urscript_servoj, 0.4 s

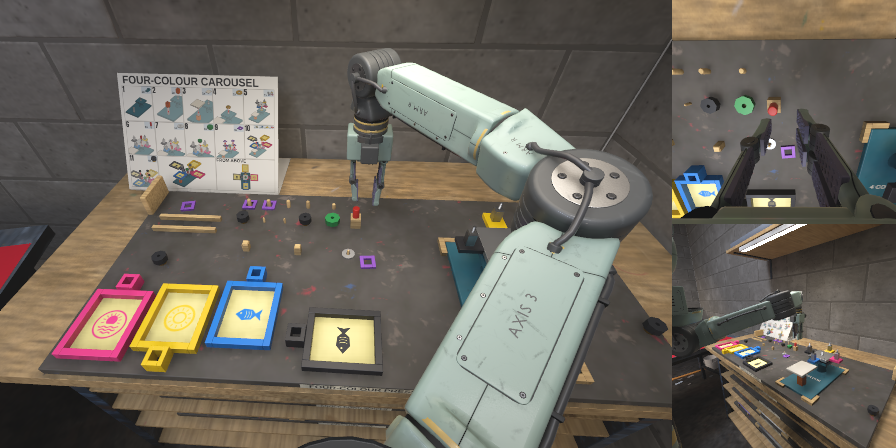R joints 44 107 -90 81 -73 93 37, 804 -21 123, -1 0 -100, 0 -100 0, 32. Torso joints 618. Base. Camera 239 6 553, 73 5 -68, 7 -100 0
servoj([0.7611, 1.8677, -1.5714, 1.4052, -1.2749, 1.6241, 0.6494])
rq_move(188)
set_torso([0.618])
set_base([0.000, 0.000, 0.0000])

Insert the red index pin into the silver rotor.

servoj([0.7247, 1.8400, -1.6007, 1.4087, -1.3038, 1.5853, 0.6851])
rq_move(185)
set_base([0.000, 0.000, -0.0001])
